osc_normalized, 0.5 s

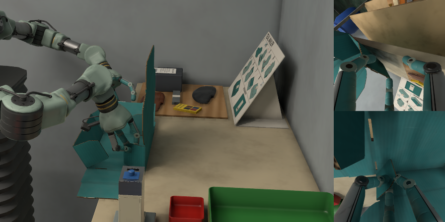R 568 -108 59, 38 19 -90, 41 84 35, 0, tips 0 -8 141, 3 3 147, -6 3 147. L 496 324 44, 53 -59 -60, -9 67 -74, 69, tips 0 42 146, 38 -21 147, -36 -21 147. Base. Camera 724 -1578 707, -3 94 -34, 100 5 3

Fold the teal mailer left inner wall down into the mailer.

[0.005, -0.001, 0.005, 0.000, 0.000, 0.000, 0.49, 0.000, -0.006, 0.005, 0.000, 0.000, 0.000, 0.000, 0.000, 0.000, 0.087, -0.279, 0.190, -0.076, 0.122, -0.450, -0.22, 0.000, 0.042, 0.000, 0.042, -0.034, -0.007, -0.036, -0.023, 0.000, 0.000, 0.000, 0.000]
